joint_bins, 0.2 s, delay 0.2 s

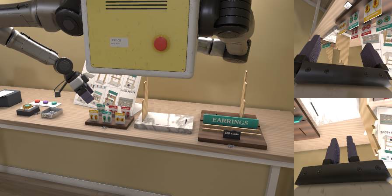R joints 68 15 -82 114 61 -101 93, 413 19 244, 17 -1 -98, 0 100 -1, 20. L joints 31 93 -80 135 65 -22 -19, 266 325 156, 26 -51 -82, 89 45 0, 94. Torso joints 587. Base. Camera -703 -172 508, 92 21 -32, 23 -97 0

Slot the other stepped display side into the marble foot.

126 153 133 137 130 134 114 64 128 128 128 128 128 128 128 255 128 128 128 128
